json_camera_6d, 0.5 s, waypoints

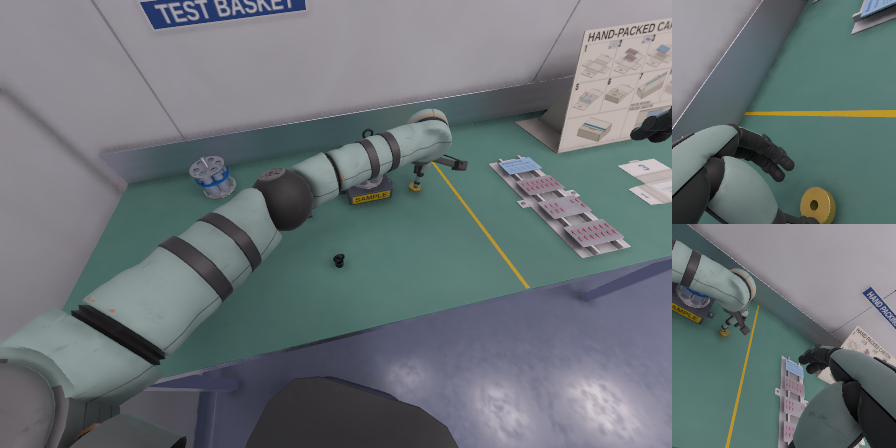R 267 -21 172, 6 60 80, 25 -78 57, 81, tips 13 -31 89, 18 110 90, 3 110 91. L 220 -127 604, 6 60 80, -32 77 -55, 44, tips 13 -11 105, 20 -68 105, 5 -67 105. Base. Camera 462, -6 -60 -80
{"right": {"position": [0.267, -0.021, 0.172], "rotation": [-0.968, -0.161, 0.194, 0.245, -0.782, 0.573], "gripper": 0.081, "thumb": [0.013, -0.031, 0.089], "index": [0.018, 0.110, 0.090], "middle": [0.003, 0.110, 0.091]}, "left": {"position": [0.220, -0.127, 0.604], "rotation": [0.945, 0.223, -0.238, -0.321, 0.769, -0.554], "gripper": 0.044, "thumb": [0.013, -0.011, 0.105], "index": [0.020, -0.068, 0.105], "middle": [0.005, -0.067, 0.105]}, "base": [0.000, 0.000, 0.000]}

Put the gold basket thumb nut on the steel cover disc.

{"right": {"position": [0.266, -0.021, 0.170], "rotation": [-0.967, -0.160, 0.196, 0.246, -0.782, 0.573], "gripper": 0.081, "thumb": [0.012, -0.031, 0.089], "index": [0.018, 0.111, 0.090], "middle": [0.003, 0.110, 0.090]}, "left": {"position": [0.222, -0.107, 0.625], "rotation": [0.945, 0.222, -0.239, -0.321, 0.768, -0.554], "gripper": 0.043, "thumb": [0.012, -0.011, 0.105], "index": [0.020, -0.067, 0.105], "middle": [0.005, -0.067, 0.105]}, "base": [0.000, 0.000, 0.000]}
